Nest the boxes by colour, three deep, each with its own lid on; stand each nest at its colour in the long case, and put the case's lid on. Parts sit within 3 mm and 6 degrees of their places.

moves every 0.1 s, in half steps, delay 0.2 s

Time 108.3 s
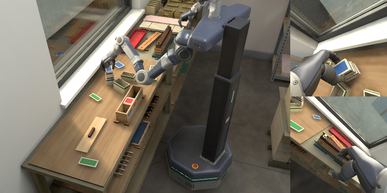C540 R574771787500600500403500525043t515517625i523576625m507576625r490541566l478539560e665749754 L433793679502600502598497520041t515481624i524425625m506425625r490457556l478458551e496772621

hold
hold
Lt502479495
hold
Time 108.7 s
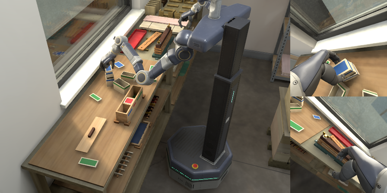C540 R574771787500600500403500525043t515517625i523576625m507576625r490541566l478539560e665749754 L432792678505600507597494522041t515481624i524425625m506425625r490457556l478458551e496772621

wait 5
L502500496501504498500
L501500494501506498500
L501502494
L502504496
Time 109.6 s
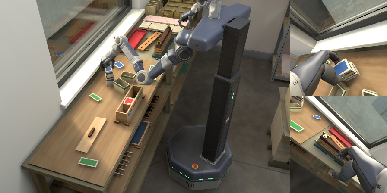C540 R574771787500600500403500525043t515517625i523576625m507576625r490541566l478539560e665749754 L432793678505600507598493520041t515481624i524425625m506425625r490457556l478458551e496773621

L501506498
L499506497
L498506495
L497504492
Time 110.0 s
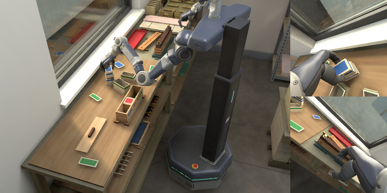C540 R574771787500600500403500525043t515517625i523576625m507576625r490541566l478539560e665749754 L432794678506600507598493519041t515481624i524425625m506425625r490457556l478458551e497773620

L504506497495500506500
L507508504488500510500
L506506505492500507500
hold
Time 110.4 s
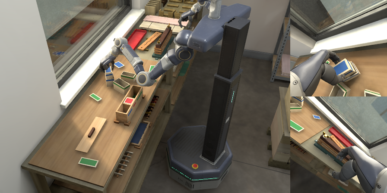C540 R574771787500600500403500525043t515517625i523576625m507576625r490541566l478539560e665749754 L432796677503600504598497519041t515481624i524425625m506425625r490457556l478458551e498774620

hold
hold
L504510500499500502500e499500497
L505524503496500503500
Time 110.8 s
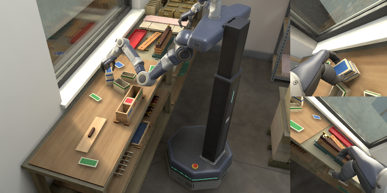C540 R574771787500600500403500525043t515517625i523576625m507576625r490541566l478539560e665749754 L432796678501600502598499519041t515481624i524425625m506425625r490457556l478458551e498774620

L504532500t503479495
L503534499
L501528498
L499516497
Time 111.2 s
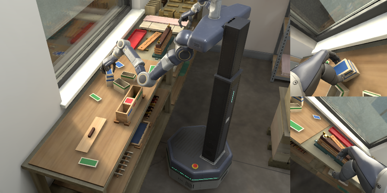C540 R574771787500600500403500525043t515517625i523576625m507576625r490541566l478539560e665749754 L433801678500600500598501519041t515481624i524425625m506425625r490457556l478458551e499775620

hold
hold
hold
Lt500489498i499505499m500505498
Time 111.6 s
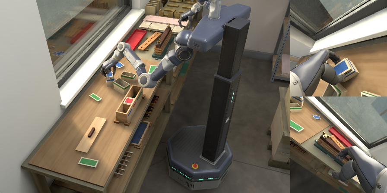C540 R574771787500600500403500525043t515517625i523576625m507576625r490541566l478539560e665749754 L433805678500600500598500519041t516481624i524425625m506425625r490457556l478458551e500777620

L501496498t499500500i500501500m500501500
Lt500501500i500498500m500499500
Lt500502500i500497500m500497500
Lt501503500i500496500m500496500
Lt500504500i500496500m500495500r500501502l500501501
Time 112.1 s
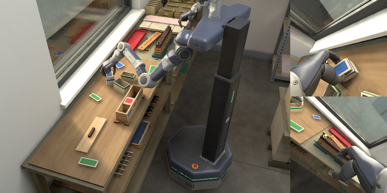C540 R574771787500600500403500525043t515517625i523576625m507576625r490541566l478539560e665749754 L433805678499600500598501519044t516483624i524424626m506424625r490457556l478458551e500777620

Lm500497500r501504504l501502505
L502496496t499504500i500497500m500497500r500501505l500501504
L498478490500498500500t499504500i500496500m500496500r500501503l501502504
L491462478500492500500r500499504l500501504
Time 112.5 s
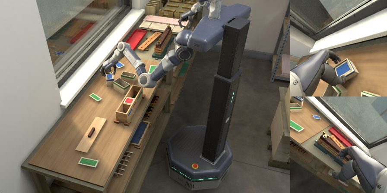C540 R574771787500600500403500525043t515517625i523576625m507576625r490541566l478539560e665749754 L433805678499600500598501519053t516487624i524419626m506419625r490459558l478459552e500777620

L479460453501482498500l501501504
L467466432501472498500r500499503e482480487
L462478420500466500500r500500502e484482483
L461488418500464500500l500500501e487486487
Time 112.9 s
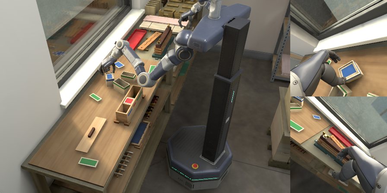C540 R574771787500600500403500525043t515517625i523576625m507576625r490541566l478539560e665749754 L430797671500600500596500529060t515490624i524416626m506415625r490459563l479461558e497774618

L462498420500462500500r500501501e489488490
L462504420500462500500r500501501e491486491
L461518418500464500500e494490490
L461534418500466500500e496494491
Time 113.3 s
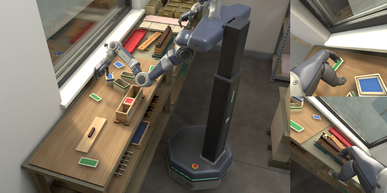C540 R574771787500600500403500525043t515517625i523576625m507576625r490541566l478539560e665749754 L422795656500600501586499551060t515491624i524415626m506415625r490459565l479461559e496772615

L470554431499474502500e502502492
L477566453499484502500
L488562474500492500500
L496546489
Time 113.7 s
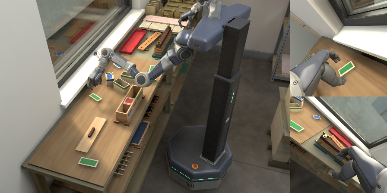C540 R574771787500600500403500525043t515517625i523576625m507576625r490541566l478539560e665749754 L413803639500600501571499571060t515491624i524415626m506415625r490460566l479461560e495771613

L502528496
L503514499
L502506501
hold
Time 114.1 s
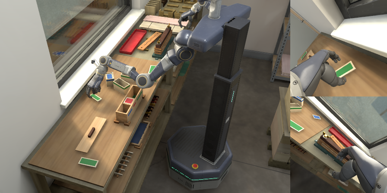C540 R574771787500600500403500525043t515517625i523576625m507576625r490541566l478539560e665749754 L412814635501600501568499573060t515491624i524415626m506415625r490460566l479461560e497773613

hold
hold
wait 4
L503516499t500491500i500508500m500508500
L504532497t500487500i500512500m500512500
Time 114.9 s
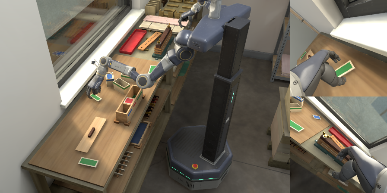C540 R574771787500600500403500525043t515517625i523576625m507576625r490541566l478539560e665749754 L412815636500600501568499573060t515491624i524415626m506415625r490460566l479461560e497773613

L504530497t500488500i500512500m500512500
L501518498t500490500i500511500m500511500
L501508498t500499500i500502500m500501500
Lt501492499i499504499m500503499r500500498l500499498
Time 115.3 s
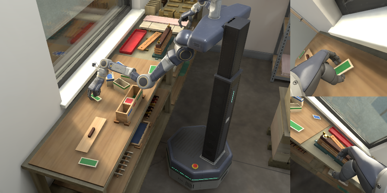C540 R574771787500600500403500525043t515517625i523576625m507576625r490541566l478539560e665749754 L412820635501600501568499573038t515480624i524426626m506426625r490460566l479461560e498774614

L503502499t502483496i499507498m500506497r500500497l501500497
Lt502480495i499510498m499509497r500500497l501499497
L501500498t502479494i499512497m499511497r500500497l501499497
Lr500500497
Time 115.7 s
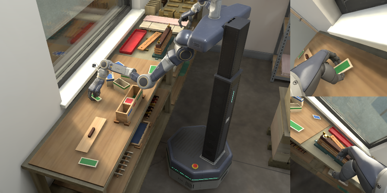C540 R574771787500600500403500525043t515517625i523576625m507576625r490541566l478539560e665749754 L412821636500600501568499573033t515477624i524429625m507429625r490460564l479461558e498774614

Lr500500497l500500498
Lr500500497l500500498
hold
Lr500499498l500499498
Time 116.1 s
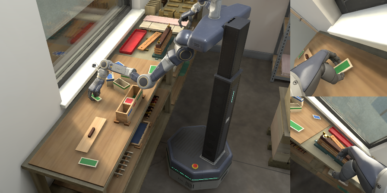C540 R574771787500600500403500525043t515517625i523576625m507576625r490541566l478539560e665749754 L412821636500600500568499573031t515476624i524430625m506430625r490460560l479460555e498774614

hold
hold
Lt501480495r499499499l500499499
L501502498
hold
Lr500499499l500500499
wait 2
L504478500500502500500
L510452503500504500500
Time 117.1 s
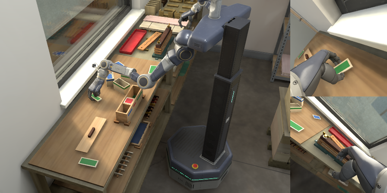C540 R574771787500600500403500525043t515517625i523576625m507576625r490541566l478539560e665749754 L412821636500600501568499573032t515476624i524430625m506430625r490458556l478458551e498774614

L522430509502512501500
L538422517503520499500e505504476
L552434522501528498500
L558450527501536498500
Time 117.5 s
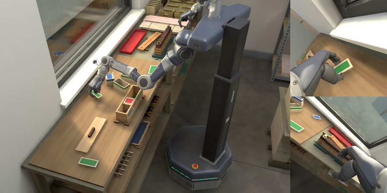C540 R574771787500600500403500525043t515517625i523576625m507576625r490541566l478539560e665749754 L414812637500600501571499570032t515476624i524430625m506430625r490457556l478458551e499775612

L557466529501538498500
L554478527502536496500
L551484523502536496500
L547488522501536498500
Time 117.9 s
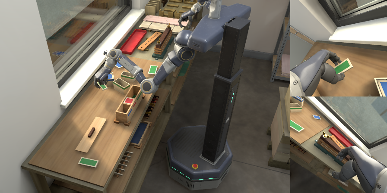C540 R574771787500600500403500525043t515517625i523576625m507576625r490541566l478539560e665749754 L426800643501600502587498550032t515476624i524430625m506430625r490457556l478458551e504779607

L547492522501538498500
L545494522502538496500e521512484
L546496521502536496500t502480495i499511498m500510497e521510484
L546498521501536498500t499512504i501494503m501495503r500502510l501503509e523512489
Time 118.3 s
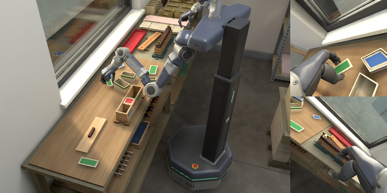C540 R574771787500600500403500525043t515517625i523576625m507576625r490541566l478539560e665749754 L437798648503600502597497524028t515474624i524431625m506431625r490457556l478458551e510783604

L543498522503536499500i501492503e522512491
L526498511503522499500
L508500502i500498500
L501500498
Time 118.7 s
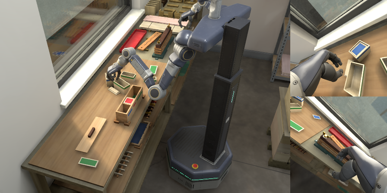C540 R574771787500600500403500525043t515517625i523576625m507576625r490541566l478539560e665749754 L447797654505600502600495494021t515470624i524434626m506434625r490460565l479461559e516786601

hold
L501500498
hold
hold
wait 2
